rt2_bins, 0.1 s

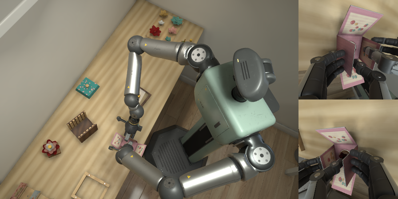R 439 -135 68, 26 26 -93, -64 -67 -37, 14, tips 0 -18 145, 23 13 147, 0 13 146, -23 14 146. L 464 -64 69, -25 -26 -93, -64 -68 37, 14, tips 0 16 145, 23 -16 146, 0 -16 146, -23 -16 146. Base. Camera 628 201 1494, -25 -33 -91, -92 38 12

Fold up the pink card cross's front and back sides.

0 124 124 129 128 128 128 193 128 128 128 128 130 128 128 128 128 128 128 128 131 132 129 128 128 128 189 128 128 128 128 128 128 128 128 128 128 128 128 128 128 128
